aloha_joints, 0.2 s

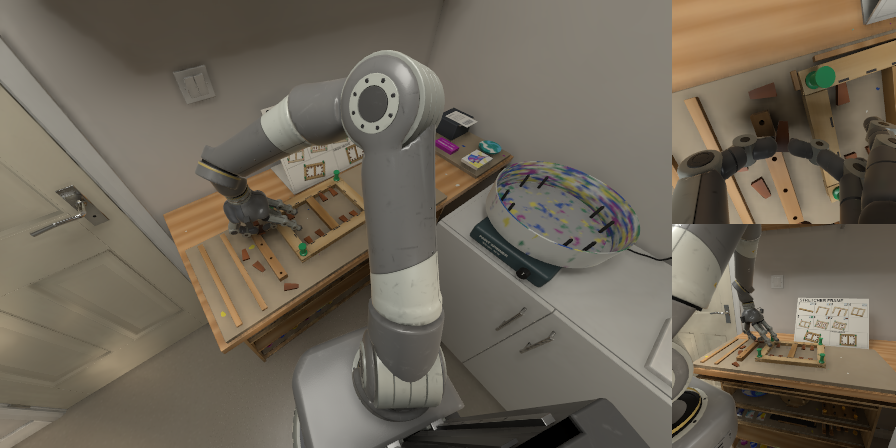R joints 19 31 54 110 -60 65 132, 545 173 58, 12 -11 -99, -6 -99 11, 12, tips 0 -20 158, 30 108 169, 0 15 161, -30 108 169. Torso joints 706. Camera 11 130 690, 59 -22 -78, -35 -94 0
[0.333, 0.536, 0.942, 1.928, -1.045, 1.134, 2.298, 0.08, 0.000, -0.020, 0.158, 0.030, 0.108, 0.169, 0.000, 0.015, 0.161, -0.030, 0.108, 0.169, 0.706]

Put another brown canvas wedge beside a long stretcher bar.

[0.463, 0.539, 0.960, 1.937, -1.023, 1.139, 2.047, 0.00, 0.000, -0.017, 0.157, 0.030, 0.109, 0.169, 0.000, 0.010, 0.159, -0.030, 0.108, 0.169, 0.707]
